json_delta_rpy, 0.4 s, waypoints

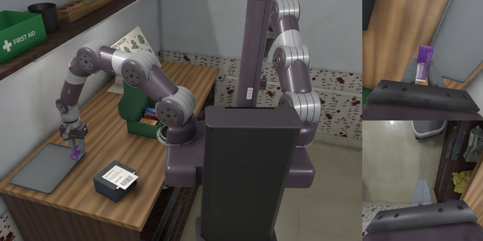R 456 -133 173, 0 0 -100, 1 100 0, 0. L 227 610 76, 0 1 -100, 11 99 1, 29. Base. Camera -746 151 908, 82 2 -57, 3 -100 -1

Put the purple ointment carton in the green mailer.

{"right": {"position": {"x": 0.5, "y": 0.1, "z": -0.2}, "rotation": {"roll": 0.1, "pitch": -0.1, "yaw": 0.0}, "grip": 0.01}, "left": {"position": {"x": 48.9, "y": -137.7, "z": 35.0}, "rotation": {"roll": -0.4, "pitch": 0.1, "yaw": 25.8}, "grip": 0.00}, "base": {"forward": -0.1, "left": 0.0, "turn_left": 0.0}}
